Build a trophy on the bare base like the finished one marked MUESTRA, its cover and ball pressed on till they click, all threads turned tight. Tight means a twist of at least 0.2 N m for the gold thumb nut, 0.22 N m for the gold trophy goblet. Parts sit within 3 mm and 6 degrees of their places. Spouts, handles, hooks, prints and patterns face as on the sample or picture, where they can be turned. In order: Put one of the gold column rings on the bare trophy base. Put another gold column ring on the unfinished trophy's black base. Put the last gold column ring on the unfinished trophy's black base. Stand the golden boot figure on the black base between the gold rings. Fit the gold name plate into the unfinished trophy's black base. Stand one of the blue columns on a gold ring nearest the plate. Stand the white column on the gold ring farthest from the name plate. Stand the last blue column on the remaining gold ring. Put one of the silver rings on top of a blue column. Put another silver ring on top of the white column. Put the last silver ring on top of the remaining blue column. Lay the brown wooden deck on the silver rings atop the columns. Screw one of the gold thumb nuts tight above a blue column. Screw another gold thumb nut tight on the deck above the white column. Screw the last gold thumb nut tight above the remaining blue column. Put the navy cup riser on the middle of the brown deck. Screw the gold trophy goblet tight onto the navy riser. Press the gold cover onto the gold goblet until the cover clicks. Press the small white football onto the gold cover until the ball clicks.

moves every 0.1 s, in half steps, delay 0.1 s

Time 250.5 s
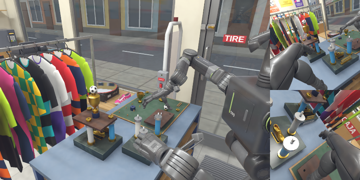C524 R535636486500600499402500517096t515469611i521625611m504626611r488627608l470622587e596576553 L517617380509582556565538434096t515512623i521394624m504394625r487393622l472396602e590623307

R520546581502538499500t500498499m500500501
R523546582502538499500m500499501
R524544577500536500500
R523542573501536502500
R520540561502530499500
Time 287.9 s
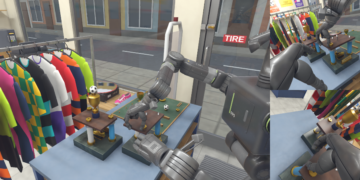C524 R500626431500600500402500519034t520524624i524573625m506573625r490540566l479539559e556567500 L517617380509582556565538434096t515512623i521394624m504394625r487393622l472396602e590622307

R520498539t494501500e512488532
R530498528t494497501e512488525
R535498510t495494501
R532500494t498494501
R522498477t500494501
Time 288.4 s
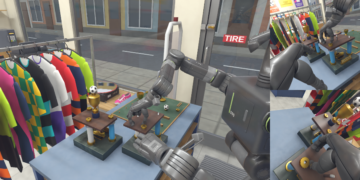C524 R506626436500600500402500519035t512523624i524573625m506573625r490540566l479539559e558565505 L518617380509582556565538434096t515512623i521394624m504394625r487393622l472396602e590622307

R510498469t501495500
R498498463t504496500
R490498463t507499500
R478498471t509503501
R470498487t509507500
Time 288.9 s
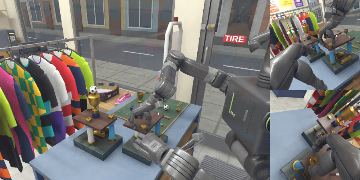C524 R506627428500600500402500518046t513513624i524573625m506573625r490540566l479539559e556566498 L518617380509582556565538434096t515512623i521394624m504394625r487393622l472396602e590622307

R467498511t506509500
R474498530t502506500
R489496543t498502500e506498528
R505498544e511492533
R518498544t493498500e512492536
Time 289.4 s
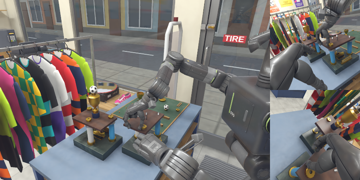C524 R500626433500600500402500519034t521524624i524573625m506573625r490540566l479539559e556566501 L517617380509582556565538434096t515512623i521394624m504394625r487393622l472396602e590622307

R530502537t492496500
R539500517500500500500t493494500
R539498493t498496500
R526498470t501499500
R513500461t502500500
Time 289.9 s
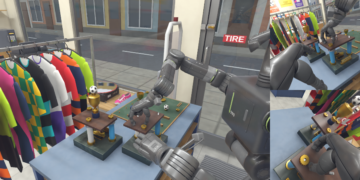C524 R507627435500600500402500519039t513520624i524573625m506573625r490540566l479539559e558565505 L518617380509582556565538434096t515512623i521394624m504394625r487393622l472396602e590622307

R514498469
R526498479t506501501
R523496492t507503501
hold
Rt500501500
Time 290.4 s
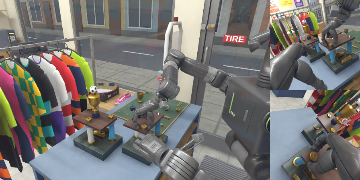C524 R511627430500600500402500519038t516521625i524573625m506573625r490540566l479539559e557564502 L517617380509582556565538434096t515512623i521394624m504394625r487393622l472396602e590622307

Rt499500500
hold
hold
hold
R503498503500476500500
R503498503500434500500e514510553
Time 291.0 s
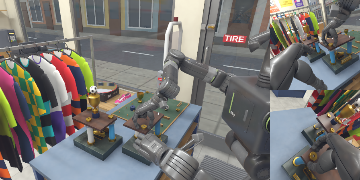C524 R511627430500600500401500515038t515521625i524573625m506573625r490540566l479539559e557565503 L517617380509582556565538434096t515512623i521394624m504394625r487393622l472396602e590622307

R503498505500400500500
R501498506498390501500
R502498504498394501500
R501498502498402501500e509540542
R502498499498408501500
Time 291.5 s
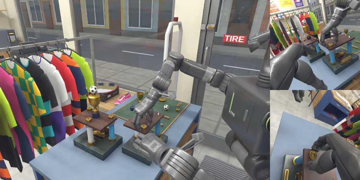C524 R511627431500600501423501437038t515521625i524573625m506573625r490540566l479539559e561572519 L517617380509582556565538434096t515512623i521394624m504394625r487393622l472396602e590622307

R500498500498410501500
R502498499500410500500e482580495
R501498502500412500500e474594477 Le498500501
R503500503500436500500
hold
